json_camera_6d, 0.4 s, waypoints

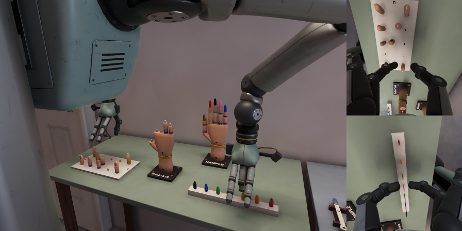R 215 219 669, 1 98 20, -44 18 -88, 16, tips 0 -18 129, 23 103 129, 0 16 131, -23 103 129. L -270 81 970, 4 96 26, 45 -25 86, 28, tips 0 24 145, 23 -98 134, 0 -22 147, -23 -102 129. Base. Camera 473, -5 -96 -27
{"right": {"position": [0.215, 0.219, 0.669], "rotation": [0.898, 0.078, -0.433, -0.440, 0.184, -0.879], "gripper": 0.016, "thumb": [0.000, -0.018, 0.129], "index": [0.023, 0.103, 0.129], "middle": [0.000, 0.016, 0.131], "ring": [-0.023, 0.103, 0.129]}, "left": {"position": [-0.270, 0.081, 0.970], "rotation": [-0.893, -0.080, 0.443, 0.448, -0.251, 0.858], "gripper": 0.028, "thumb": [0.000, 0.024, 0.145], "index": [0.023, -0.098, 0.134], "middle": [0.000, -0.022, 0.147], "ring": [-0.023, -0.102, 0.129]}, "base": [0.000, 0.000, 0.000]}

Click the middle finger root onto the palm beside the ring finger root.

{"right": {"position": [0.215, 0.219, 0.669], "rotation": [0.898, 0.079, -0.433, -0.440, 0.184, -0.879], "gripper": 0.015, "thumb": [0.000, -0.017, 0.129], "index": [0.023, 0.103, 0.129], "middle": [0.000, 0.016, 0.131], "ring": [-0.023, 0.103, 0.129]}, "left": {"position": [-0.382, 0.119, 1.035], "rotation": [-0.897, -0.078, 0.435, 0.439, -0.266, 0.858], "gripper": 0.028, "thumb": [0.000, 0.024, 0.144], "index": [0.023, -0.101, 0.130], "middle": [0.000, -0.022, 0.146], "ring": [-0.023, -0.102, 0.129]}, "base": [0.000, 0.000, 0.000]}
